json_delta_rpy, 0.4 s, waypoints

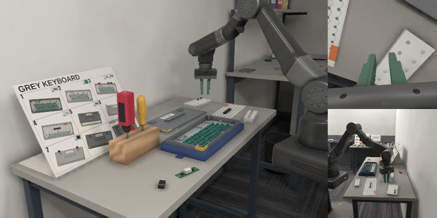R 678 -65 78, -1 0 -100, 70 72 0, 20. Base. Camera -374 1085 448, 74 -61 -28, -64 -77 -2

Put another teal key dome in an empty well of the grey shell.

{"arm": {"position": {"x": 78.5, "y": -33.1, "z": -24.9}, "rotation": {"roll": -0.1, "pitch": -0.3, "yaw": 0.0}}, "base": {"forward": -0.1, "left": 0.0, "turn_left": 0.0}}
